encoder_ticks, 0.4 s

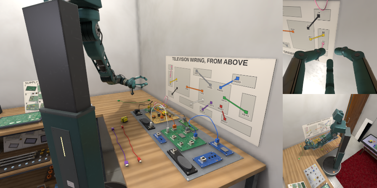R joints -16 34 49 -70 -109 35, 621 -100 1028, 51 -86 -1, 78 46 43, 28, tips 0 -22 152, 19 11 152, -20 11 152. Torso joints 769. Base. Camera -535 -575 1294, 87 39 -28, 40 -92 -5
1865,2429,2607,1257,810,2444,28,0,-22,152,19,11,152,-20,11,152,769,0,0,2048

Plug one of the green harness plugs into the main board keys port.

1861,2375,2706,1074,894,2068,28,0,-22,152,19,11,152,-20,11,152,769,0,0,2048
